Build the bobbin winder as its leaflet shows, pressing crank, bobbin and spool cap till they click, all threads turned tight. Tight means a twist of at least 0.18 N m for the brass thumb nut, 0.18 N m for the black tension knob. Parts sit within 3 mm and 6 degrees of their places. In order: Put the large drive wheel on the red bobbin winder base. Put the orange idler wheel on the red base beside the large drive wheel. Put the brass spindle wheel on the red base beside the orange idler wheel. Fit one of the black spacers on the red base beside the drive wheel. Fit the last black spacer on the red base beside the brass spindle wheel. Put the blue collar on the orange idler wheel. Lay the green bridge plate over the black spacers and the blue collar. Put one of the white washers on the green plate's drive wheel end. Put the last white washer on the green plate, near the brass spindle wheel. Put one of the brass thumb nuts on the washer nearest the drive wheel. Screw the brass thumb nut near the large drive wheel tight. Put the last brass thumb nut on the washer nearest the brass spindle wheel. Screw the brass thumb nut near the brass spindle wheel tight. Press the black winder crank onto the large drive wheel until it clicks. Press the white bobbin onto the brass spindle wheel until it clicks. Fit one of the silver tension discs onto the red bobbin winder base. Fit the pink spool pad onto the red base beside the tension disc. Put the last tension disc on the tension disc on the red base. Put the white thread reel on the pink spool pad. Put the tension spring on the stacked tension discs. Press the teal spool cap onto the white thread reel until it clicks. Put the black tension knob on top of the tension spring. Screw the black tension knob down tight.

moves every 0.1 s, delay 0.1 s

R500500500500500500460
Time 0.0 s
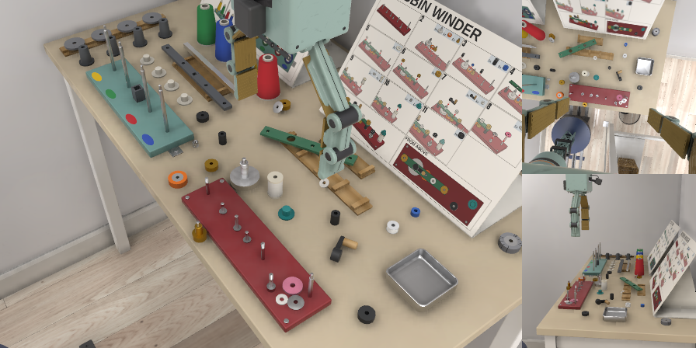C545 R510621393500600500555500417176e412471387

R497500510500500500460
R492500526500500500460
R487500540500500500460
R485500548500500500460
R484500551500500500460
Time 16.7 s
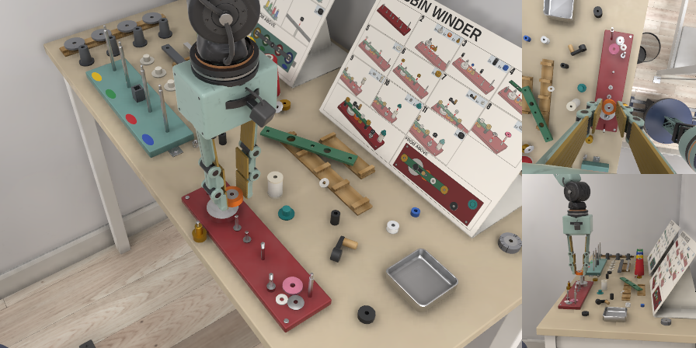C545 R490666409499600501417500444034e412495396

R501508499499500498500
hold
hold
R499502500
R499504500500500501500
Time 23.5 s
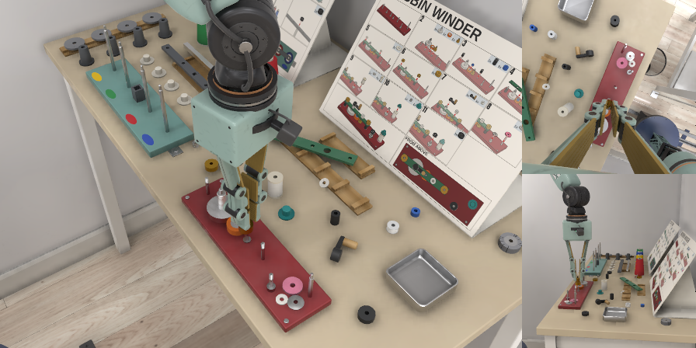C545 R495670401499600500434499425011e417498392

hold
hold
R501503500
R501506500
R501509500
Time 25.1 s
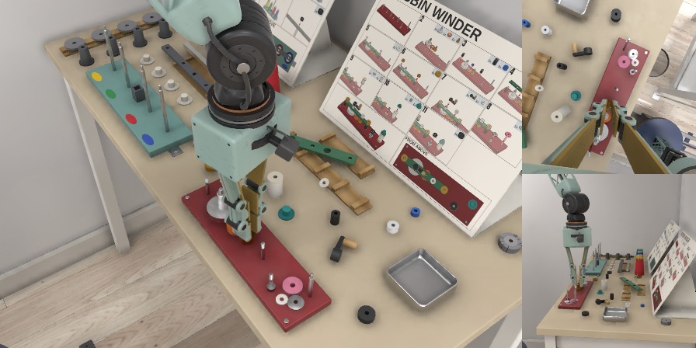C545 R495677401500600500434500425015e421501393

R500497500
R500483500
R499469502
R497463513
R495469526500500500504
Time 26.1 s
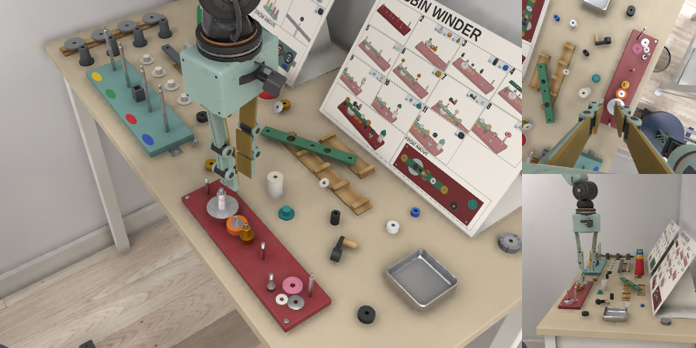C545 R491665422501600499434500425028e411495403

R490513550
R489512550
R489512550
R489512550
R490513548
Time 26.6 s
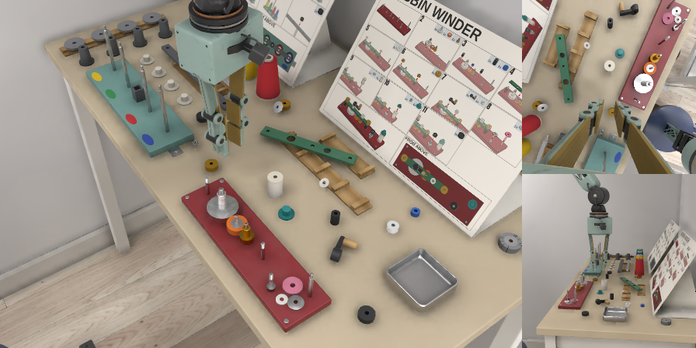C545 R486670449501600499434499425028e411499420

R492515539
R494515527
R497510514
R499504505
hold
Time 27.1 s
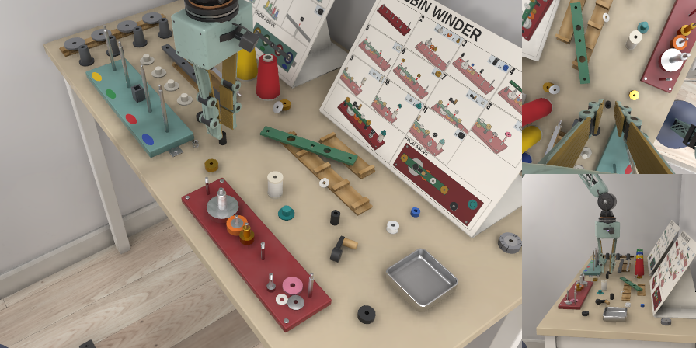C545 R482678467500600499434499425028e413504431

hold
R500506499
R500513500
R500516501
R500513500
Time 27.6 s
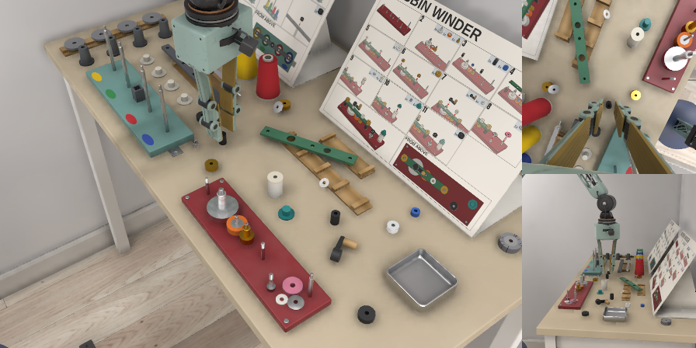C545 R482679467500600500434500425028e414505431

R500508500500500500500
R500504500
hold
R500500500500500500480
hold
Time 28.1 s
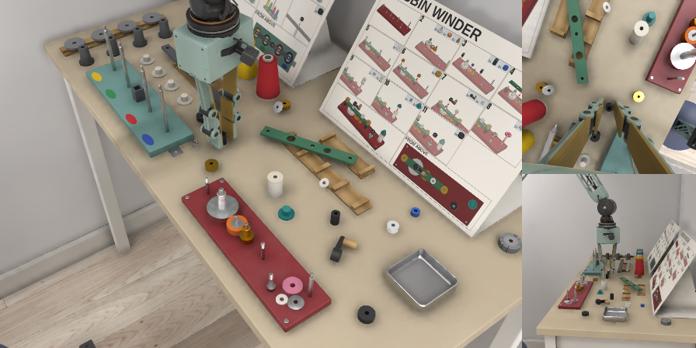C545 R482684467500600500434500425028e416508433

hold
hold
R500497498
R499487492
R498476483
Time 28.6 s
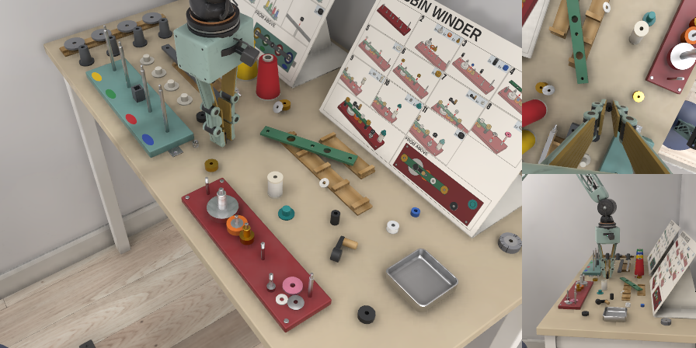C545 R482684467500600500434500425014e416508432

R496474469
R495480459
R494483454
R494483454
R495483454
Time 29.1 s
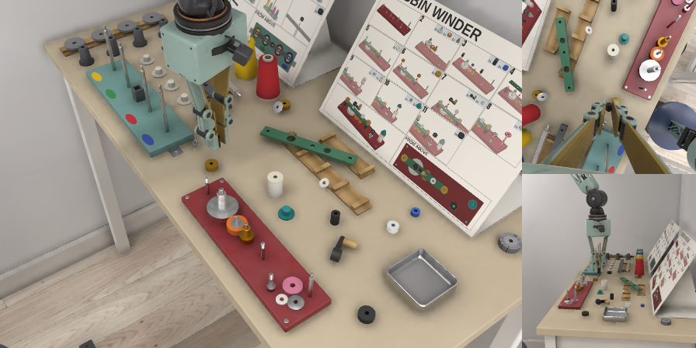C545 R480672450501600501434502425014e409497419

R495485455
R496493464
R497504475
R499506487
hold
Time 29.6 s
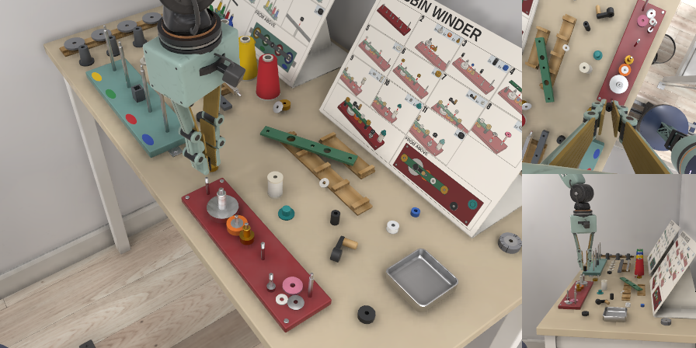C545 R478667430501600502434502425014e405492407

hold
hold
R500503500
R500506500
R500508500
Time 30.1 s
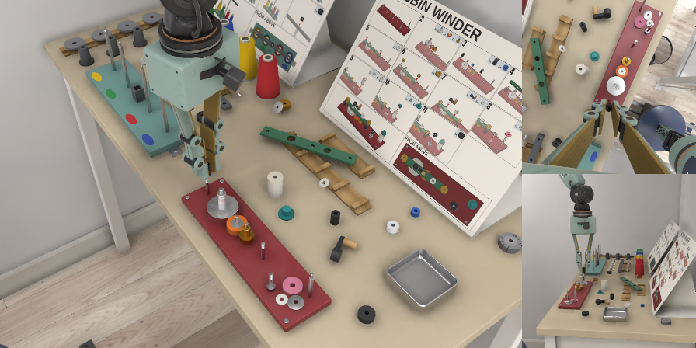C545 R477668428500600500434500425014e406492407

R500509500
R500512500
R500514500
R500509500
hold
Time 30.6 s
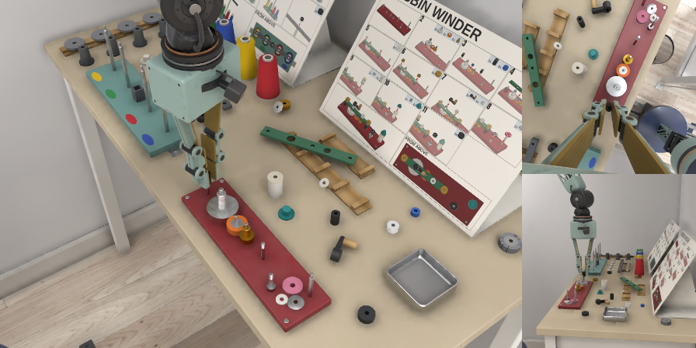C545 R477674428500600500434500425014e410495408

hold
hold
R500506500
R500512500
R500514500
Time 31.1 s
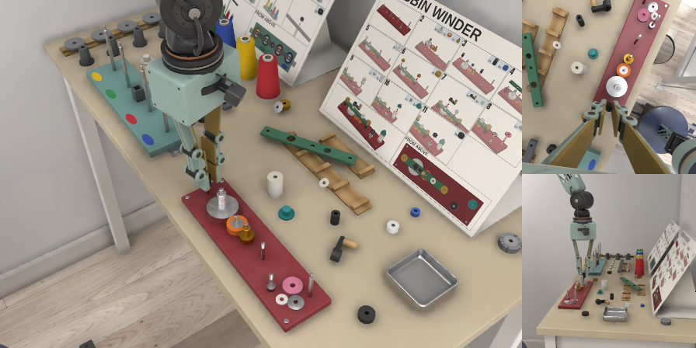C545 R477675428500600500434500425014e411496409

R500511500
R500507500
R500504500500500500513
hold
hold
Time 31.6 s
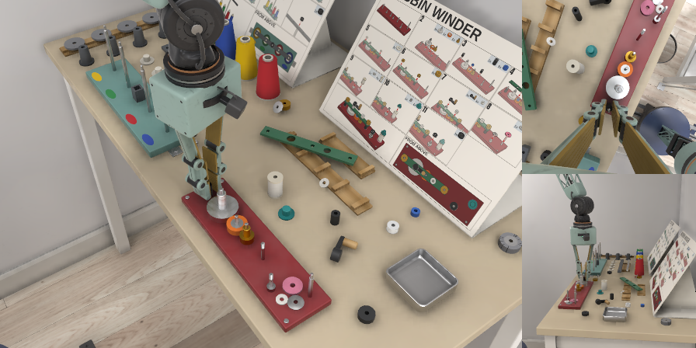C545 R477681428500600500434500425014e414498410

hold
hold
hold
R500497500
R500482500
R502466500
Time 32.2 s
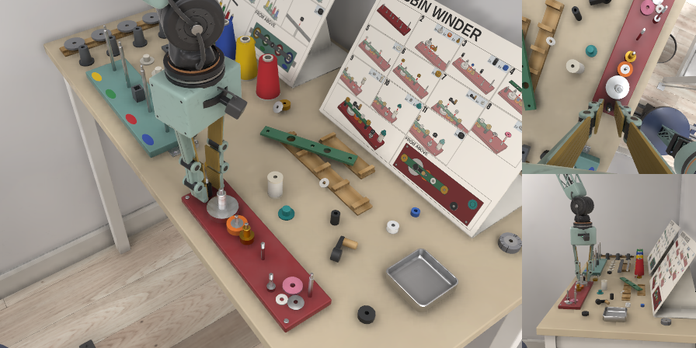C545 R477681428500600500434500425028e414498410

R512460497
R525468494500500500500
R539485490
R549500487
R555510486
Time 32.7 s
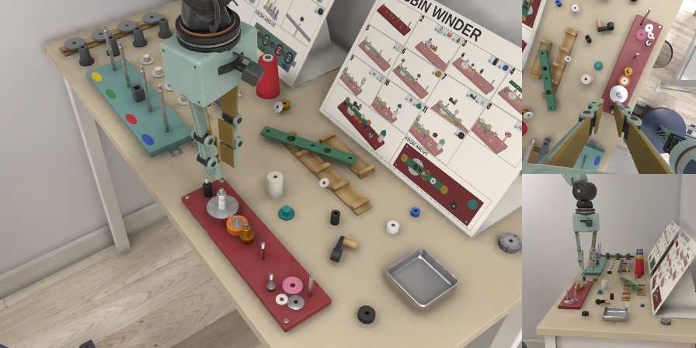C545 R487664426501600500434500425028e409493405

R555509485
R555508486
R556509486
R556510486
R553512486
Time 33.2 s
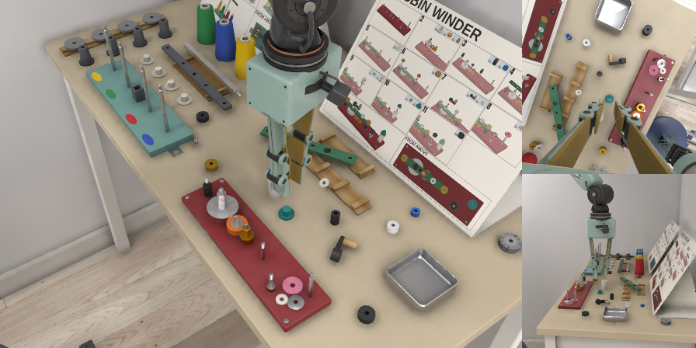C545 R516668418498600500434499425028e428508401

R540520490
R526526493
R512520496
hold
hold
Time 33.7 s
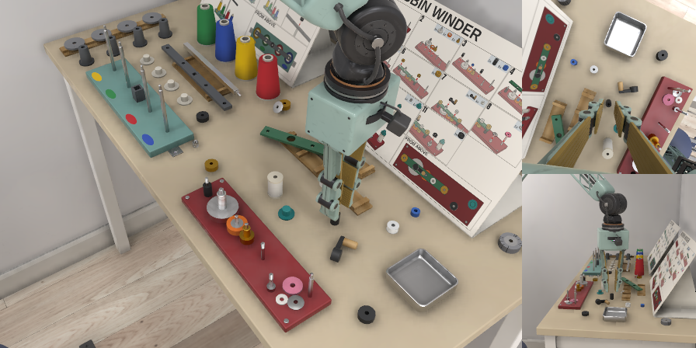C545 R534677413498600500434499425028e441523399

hold
R500508501
R500514501
R500517501
R500513500
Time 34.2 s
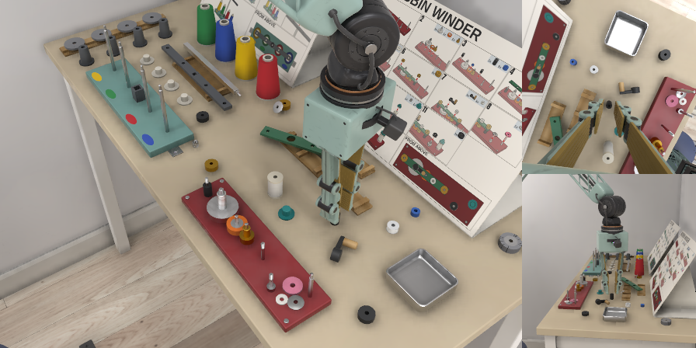C545 R534679413500600500434500425028e442523400

R500508500
R500505500
hold
hold
hold
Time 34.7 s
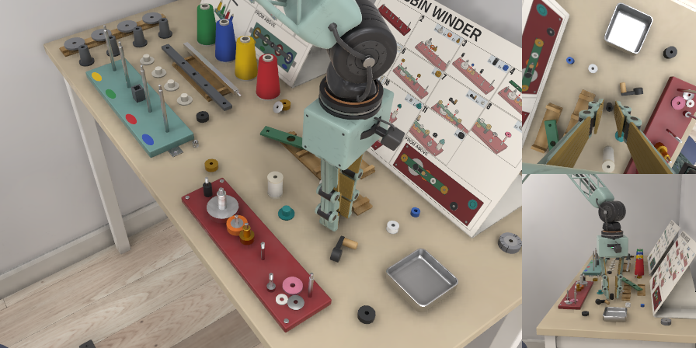C545 R534684414500600500434500425028e443525400

R500500500500500500480
hold
hold
hold
hold
hold
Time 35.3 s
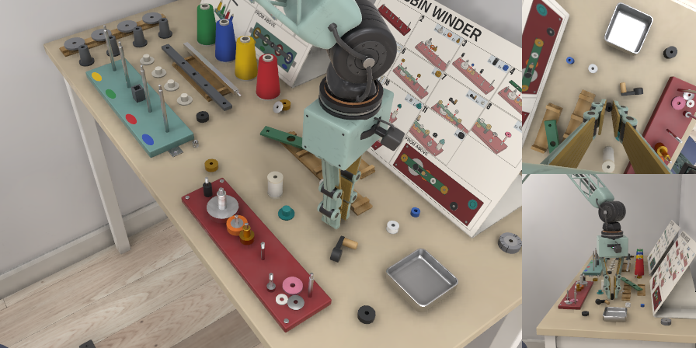C545 R534684414500600500434500425015e443525400

R496493497
R490481493
R480473486
R470476479
R464481474
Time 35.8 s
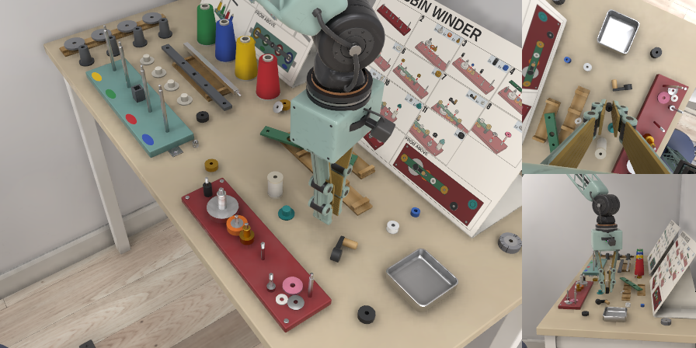C545 R529678411501600500434501425014e438518398

R462482473
R462482473
R462482474
R467488476
R475499482
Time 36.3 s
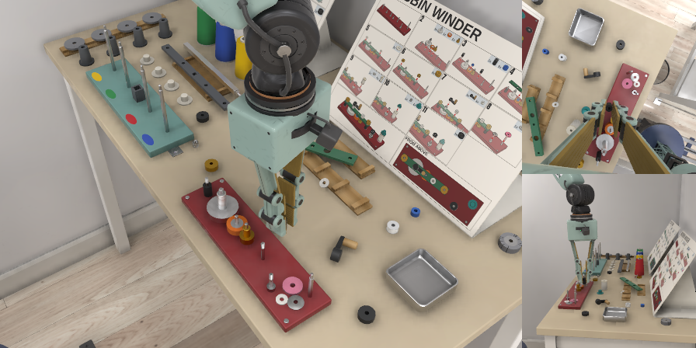C545 R509668397502600501434502425014e422502389

R485506489
R494505495
R499501499
hold
hold
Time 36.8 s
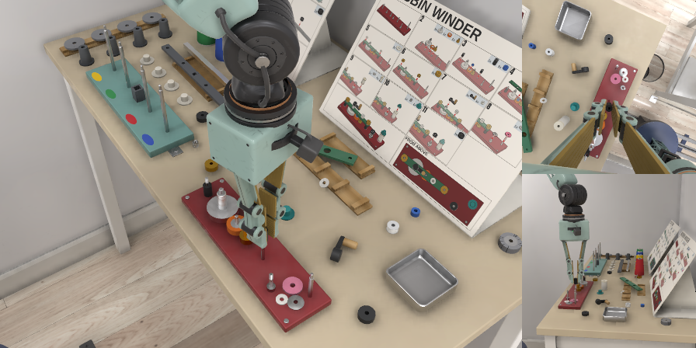C545 R502668391500600500434500425014e419499387

R500502500
R499505500
R499507500
R500509500
R500511500
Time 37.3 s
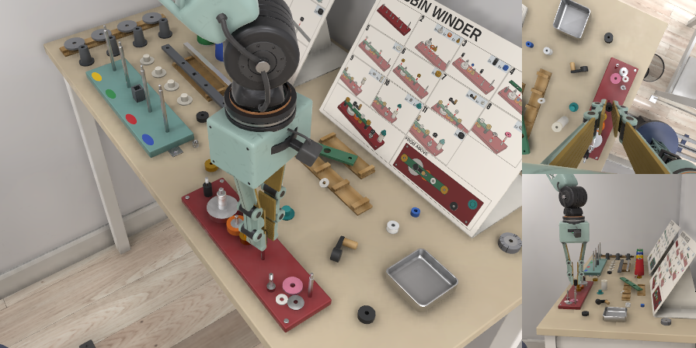C545 R502670392500600500434500425014e420500387

R500513500
R500509500
hold
hold
hold
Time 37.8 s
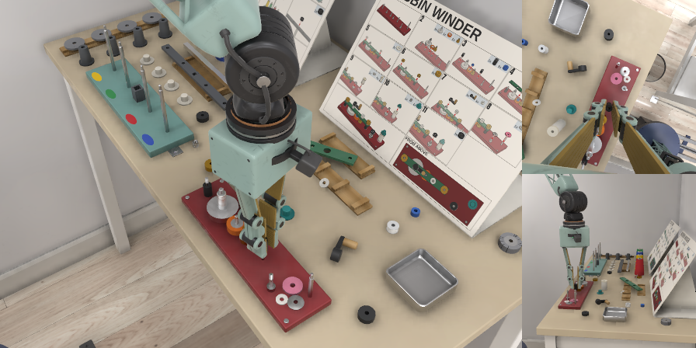C545 R502675392500600500434500425014e423502387

R500506500
R500512500
R500514500
R500511500
R500506500
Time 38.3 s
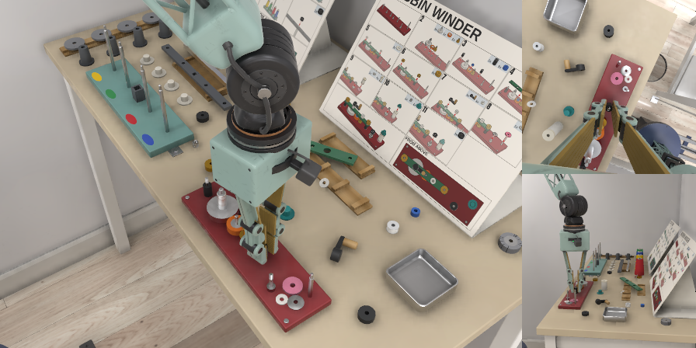C545 R502679392500600500434500425014e425504387

R500504500500500500513
hold
hold
hold
hold
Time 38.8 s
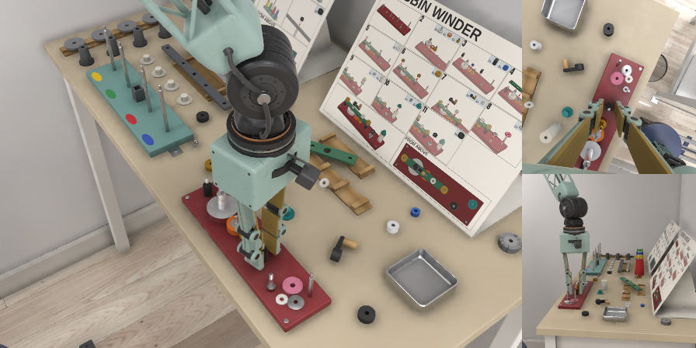C545 R502681391500600500434500425028e426505387

hold
R500498500
R500484500
R501469500
R505458502
R512461505
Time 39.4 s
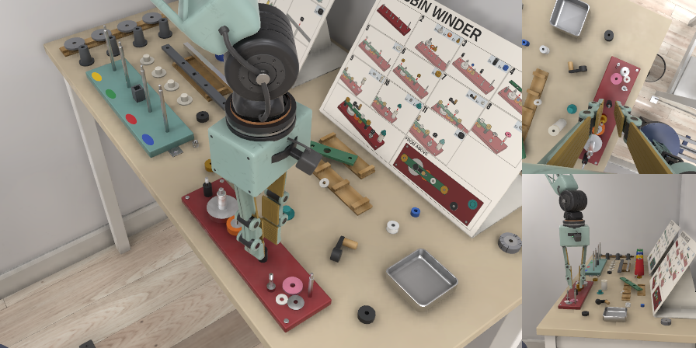C545 R502671392500600500434500425028e422502387

R527479510
R540500515
R548514518
R548514519
R547513519
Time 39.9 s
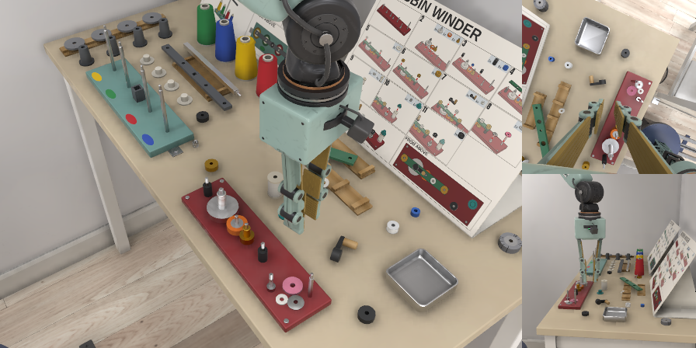C545 R520666398499600500434499425028e427506390

R548514519
R547513519
R548513519
R547514519
R548514519
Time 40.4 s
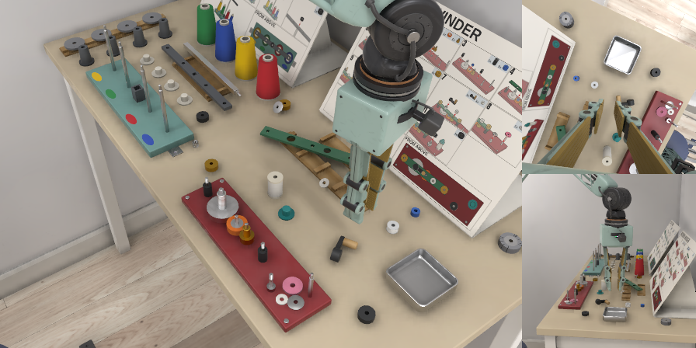C545 R545672408498600499434498425028e444526396

R548514519
R546514518
R538516515
R527518511
R514512506
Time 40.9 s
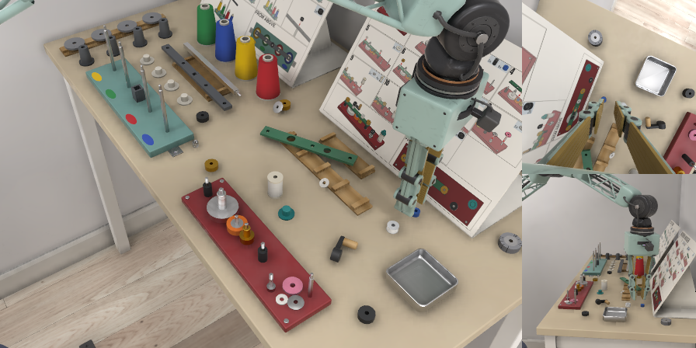C545 R567679416497600499434498425028e459550401

hold
hold
R500501500
hold
hold
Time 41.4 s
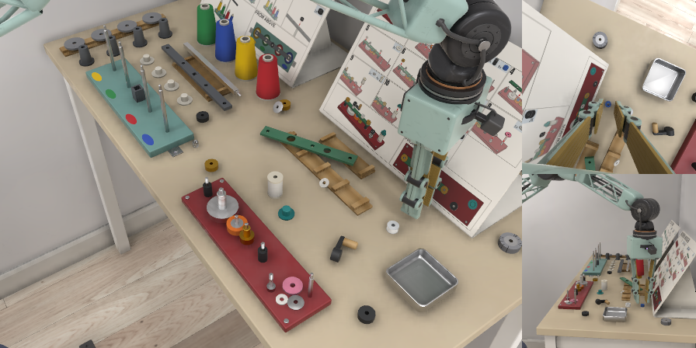C545 R569681417499600500434499425028e461554402

R501508501
R502515501
R502514501
R500505500
hold
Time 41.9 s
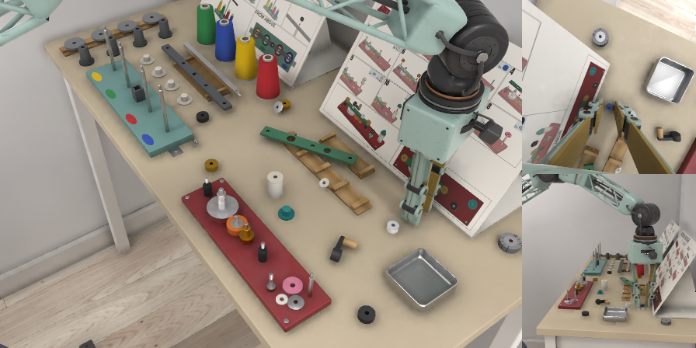C545 R570686418499600500434499425028e462556402

R500500500
hold
R500500500500500500480
hold
hold
hold
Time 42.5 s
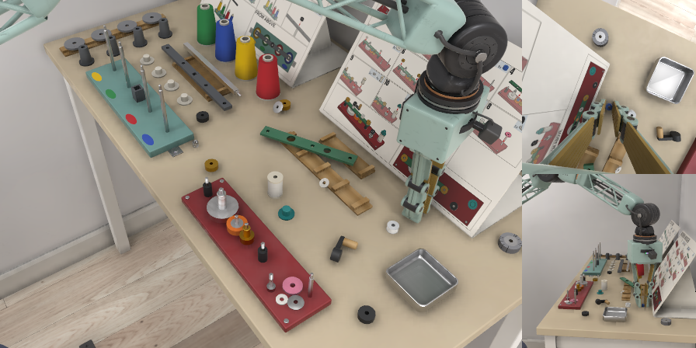C545 R570686418500600500434500425015e462556402

hold
hold
R498498500
R488488499
R476478497
R461477495
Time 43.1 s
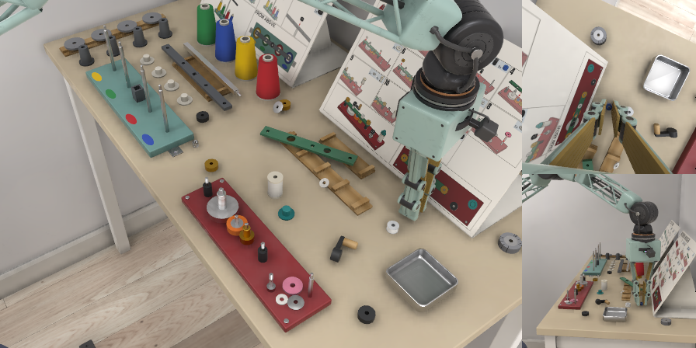C545 R567683417500600500434500425014e461553402

R450484493
R444488493
R444487493
R445488493
R445488492
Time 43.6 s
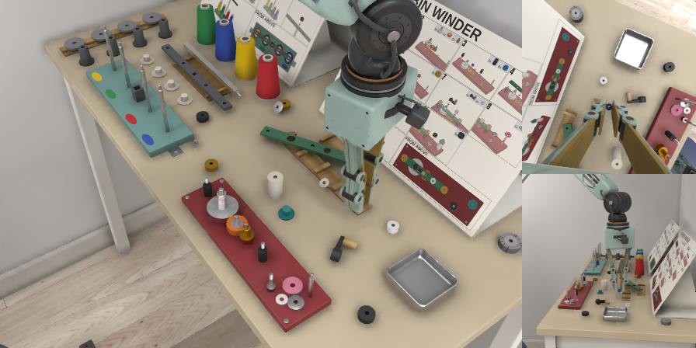C545 R540675414503600500434502425014e443525400

R445488492
R445488493
R445489493
R445489493
R445489492
